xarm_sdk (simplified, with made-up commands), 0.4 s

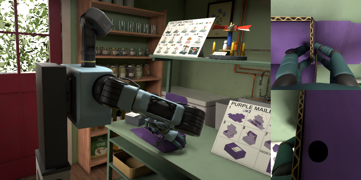R 511 -98 36, 74 4 -68, -3 100 3, 44, tips 19 -30 131, 19 30 131, -19 30 131, -19 -31 131. L 480 99 17, 5 -1 -100, -3 100 -1, 0, tips 18 1 130, 19 -12 130, -19 -6 126, -19 7 126. Base. Camera -263 -915 518, 51 84 -18, 86 -51 4
right.set_servo_cartesian([510.8, -98.5, 36.5, 177.4, 47.5, 179.8])
right.set_gripper_position(337)
right.move_thumb(19.0, -30.2, 131.0)
right.move_index(18.6, 30.3, 131.3)
right.move_middle(-18.6, 30.0, 130.7)
right.move_ring(-18.6, -30.7, 131.2)
left.set_servo_cartesian([479.6, 98.9, 17.3, -179.4, 3.1, -178.4])
left.set_gripper_position(0)
left.move_thumb(17.8, 1.1, 129.5)
left.move_index(18.6, -12.2, 129.5)
left.move_middle(-18.6, -6.3, 125.9)
left.move_ring(-18.6, 7.4, 126.5)
base.move(0.0, 0.0, 0.0)

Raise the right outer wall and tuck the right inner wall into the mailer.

right.set_servo_cartesian([513.9, -100.1, 44.1, 179.5, 48.5, 181.9])
right.set_gripper_position(336)
right.move_thumb(19.0, -30.1, 131.0)
right.move_index(18.6, 29.6, 130.7)
right.move_middle(-18.6, 30.5, 130.3)
right.move_ring(-18.6, -30.2, 130.4)
left.set_servo_cartesian([480.9, 100.3, 8.8, -180.1, 2.7, -178.8])
left.move_thumb(18.3, -11.8, 122.2)
left.move_index(18.6, 4.5, 122.9)
left.move_middle(-18.6, 5.7, 119.5)
left.move_ring(-18.6, -5.0, 120.5)
base.move(-0.1, 0.1, 0.0)
